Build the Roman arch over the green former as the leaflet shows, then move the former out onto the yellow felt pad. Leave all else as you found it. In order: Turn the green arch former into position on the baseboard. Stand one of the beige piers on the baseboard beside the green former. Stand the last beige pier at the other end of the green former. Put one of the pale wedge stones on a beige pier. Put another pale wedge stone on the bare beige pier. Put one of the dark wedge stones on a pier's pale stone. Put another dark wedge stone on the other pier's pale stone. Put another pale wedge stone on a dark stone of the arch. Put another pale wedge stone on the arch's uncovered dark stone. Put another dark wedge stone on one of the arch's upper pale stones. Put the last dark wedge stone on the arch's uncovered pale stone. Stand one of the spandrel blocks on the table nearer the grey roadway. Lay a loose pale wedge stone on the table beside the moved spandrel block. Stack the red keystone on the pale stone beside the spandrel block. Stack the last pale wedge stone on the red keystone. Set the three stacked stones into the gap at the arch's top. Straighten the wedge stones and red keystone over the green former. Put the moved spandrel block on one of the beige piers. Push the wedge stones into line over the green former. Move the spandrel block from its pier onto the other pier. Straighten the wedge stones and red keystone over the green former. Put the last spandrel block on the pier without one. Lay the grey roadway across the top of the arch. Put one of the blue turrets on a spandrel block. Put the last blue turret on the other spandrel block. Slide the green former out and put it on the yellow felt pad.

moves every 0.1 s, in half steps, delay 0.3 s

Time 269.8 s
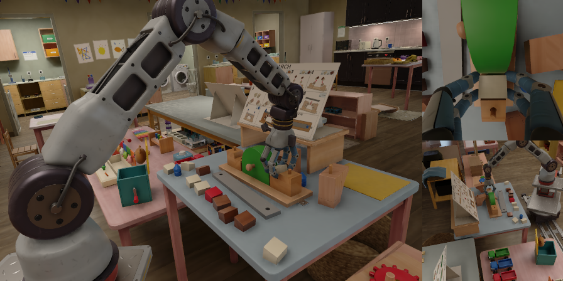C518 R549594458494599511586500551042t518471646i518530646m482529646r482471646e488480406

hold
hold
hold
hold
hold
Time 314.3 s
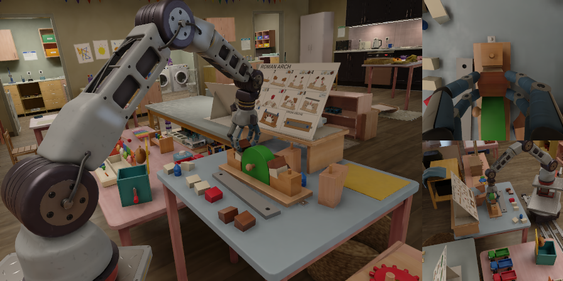C518 R525584498490598518586499551042t518471646i518529646m482529646r482471646e476482423

hold
hold
hold
hold
hold
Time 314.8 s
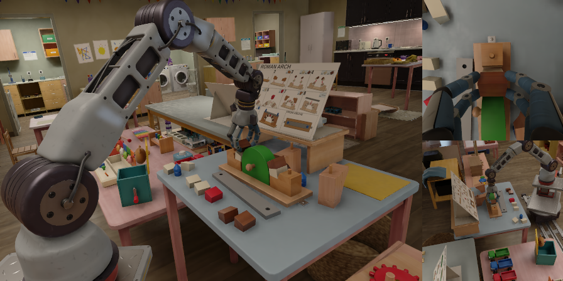C518 R525584498491598518586499551042t518471646i518529646m482529646r482471646e476482422

hold
hold
hold
R502506499502498501500
R502512499502496501500
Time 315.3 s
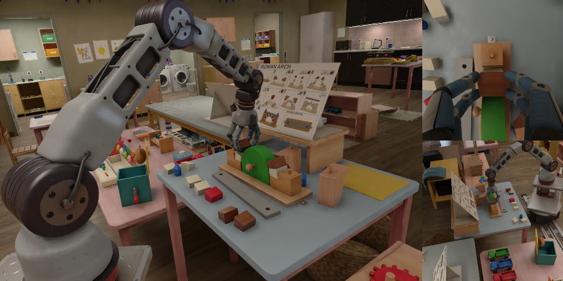C518 R525584498491598518586499551042t518471646i518529646m482529646r482471646e476482422

R503516497
R501514498
R501510498
R501506498
hold
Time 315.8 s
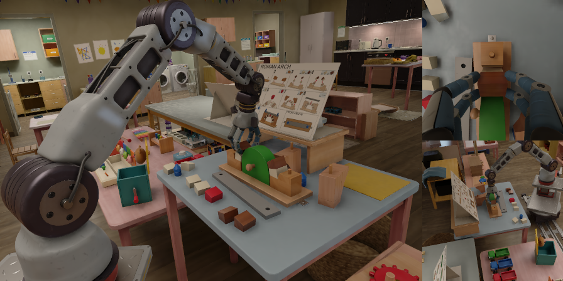C518 R525587498490598518585499552042t518471646i518529646m482529646r482471646e477483423

hold
hold
hold
hold
hold
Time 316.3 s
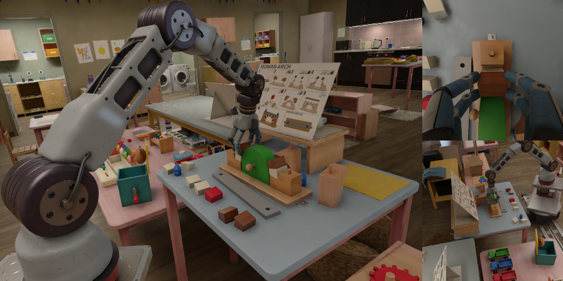C518 R526587498490598518585499552042t518471646i518529646m482529646r482471646e477483423

hold
hold
hold
hold
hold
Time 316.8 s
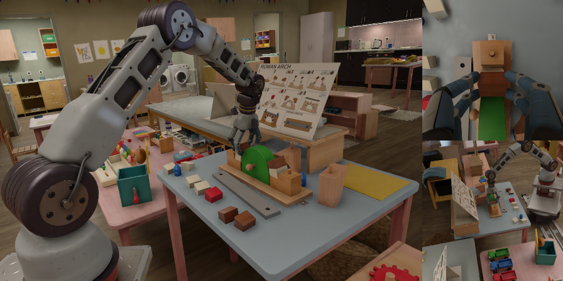C518 R526587498490598518585499552042t518471646i518529646m482529646r482471646e477483423

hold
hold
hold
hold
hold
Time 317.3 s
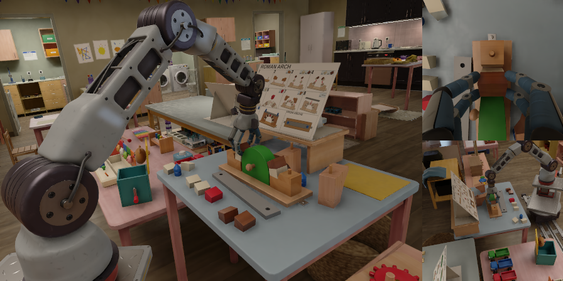C518 R526587498490598518585499552042t518471646i518529646m482529646r482471646e477483423

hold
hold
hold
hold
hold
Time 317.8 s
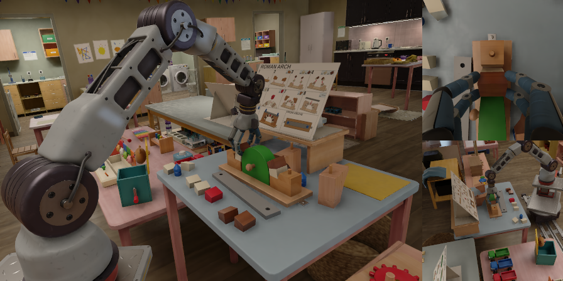C518 R526587498490598518585499552042t518471646i518529646m482529646r482471646e477483423

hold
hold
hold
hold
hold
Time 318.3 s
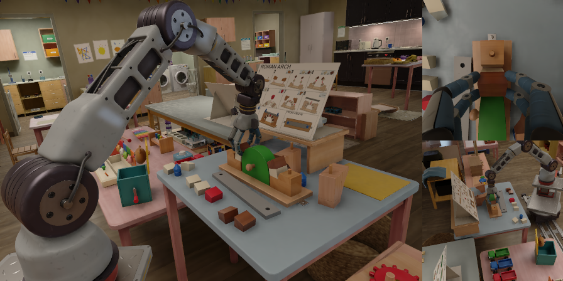C518 R526587498490598518585499552042t518471646i518529646m482529646r482471646e477483423

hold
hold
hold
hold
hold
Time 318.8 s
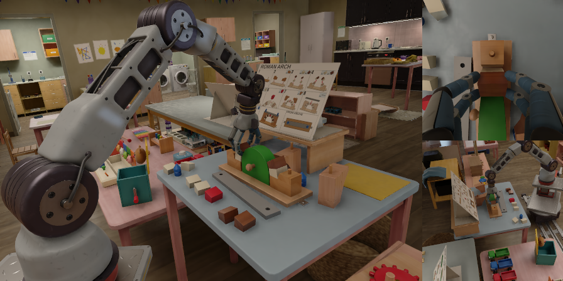C518 R526587498490598518585499552042t518471646i518529646m482529646r482471646e477483423

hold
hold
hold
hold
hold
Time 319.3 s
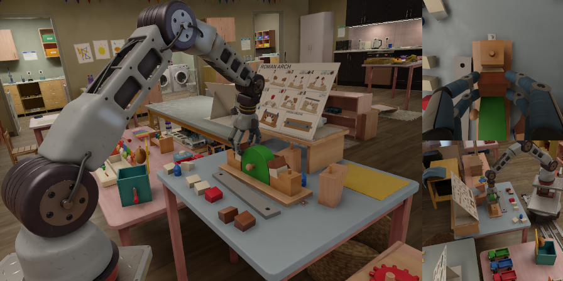C518 R526587498490598518585499552042t518471646i518529646m482529646r482471646e477483423

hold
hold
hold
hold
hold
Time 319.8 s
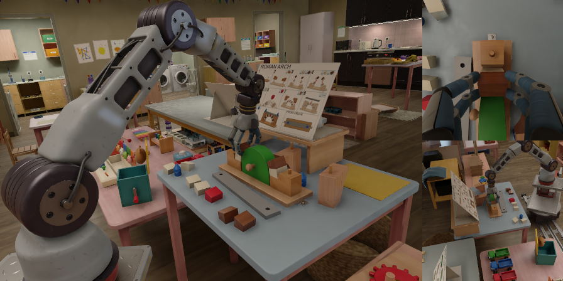C518 R526587498490598518585499552042t518471646i518529646m482529646r482471646e477483423

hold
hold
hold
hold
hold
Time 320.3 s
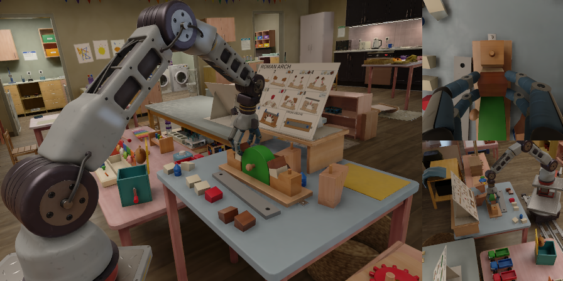C518 R526587498490598518585499552042t518471646i518529646m482529646r482471646e477483423

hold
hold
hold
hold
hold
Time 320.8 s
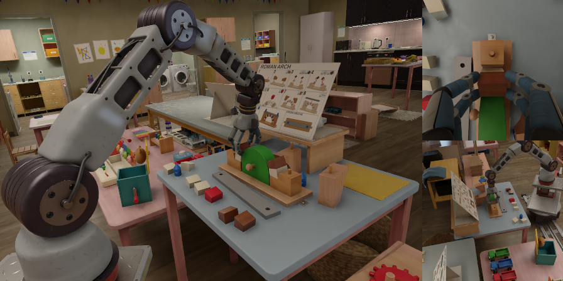C518 R526587498490598518585499552042t518471646i518529646m482529646r482471646e477483423

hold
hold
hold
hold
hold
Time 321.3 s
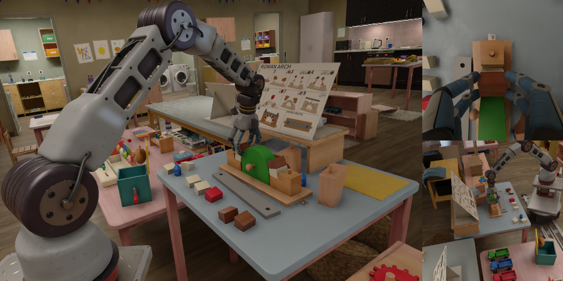C518 R526587498490598518585499552042t518471646i518529646m482529646r482471646e477483423

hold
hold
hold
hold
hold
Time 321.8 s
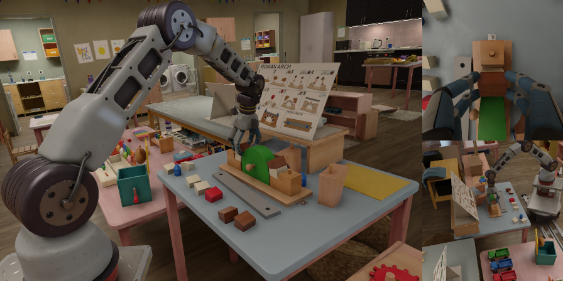C518 R526587498490598518585499552042t518471646i518529646m482529646r482471646e477483423

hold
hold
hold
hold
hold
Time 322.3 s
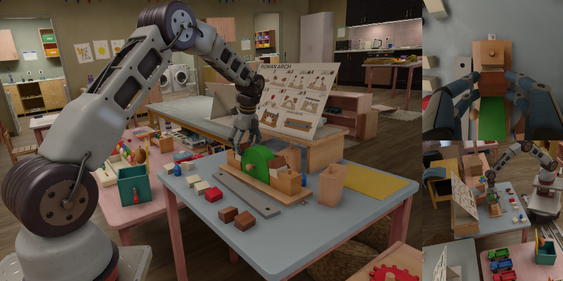C518 R526587498490598518585499552042t518471646i518529646m482529646r482471646e477483423

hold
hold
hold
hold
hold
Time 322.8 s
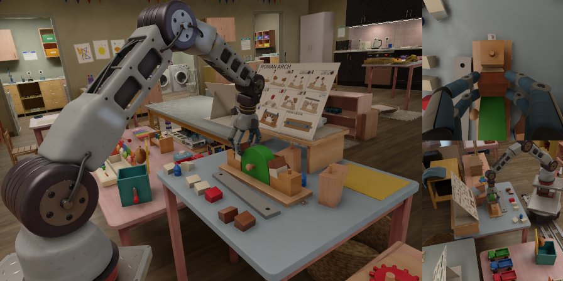C518 R526587498490598518585499552042t518471646i518529646m482529646r482471646e477483423

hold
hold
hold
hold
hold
